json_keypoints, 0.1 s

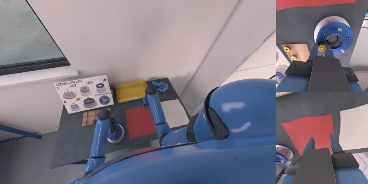R 430 -259 117, 0 1 -100, -15 -99 -1, 54. L 399 71 81, 1 1 -100, -91 42 0, 27. Base. Camera 97 -28 876, 54 -22 -81, -38 -92 0
{"right": {"points": [429.4, -260.0, 237.0, 435.5, -222.9, 117.2, 424.3, -295.8, 116.8]}, "left": {"points": [397.9, 69.6, 201.1, 377.2, 81.3, 81.1, 420.1, 61.4, 81.1]}, "base": [0.0, 0.0, 0.000]}

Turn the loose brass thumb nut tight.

{"right": {"points": [429.5, -259.9, 237.0, 435.7, -222.9, 117.2, 424.4, -295.8, 116.7]}, "left": {"points": [398.1, 69.6, 200.8, 371.5, 84.0, 80.8, 426.2, 58.6, 80.8]}}
